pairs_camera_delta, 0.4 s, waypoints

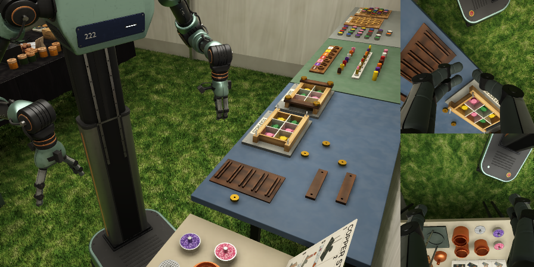R -412 151 1055, 4 83 55, 49 -49 72, 126, tips 0 -75 146, 12 74 147, -12 74 147. L 75 -74 1367, 3 84 55, -22 -53 82, 15, tips 0 17 145, 12 -15 146, -12 -15 147. Base. Camera 881, -4 -84 -55

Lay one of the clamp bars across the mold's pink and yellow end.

R: position x=+0 y=+0 z=+0 middle middle_x=+0 middle_y=+0 middle_z=+0 | L: position x=+0 y=+0 z=+0 grip=+84 thumb thumb_x=+0 thumb_y=+52 thumb_z=+2 index index_x=+0 index_y=-52 index_z=+2 middle middle_x=+0 middle_y=-51 middle_z=+2 | base forward=+0 left=+0 turn_left=+0.0
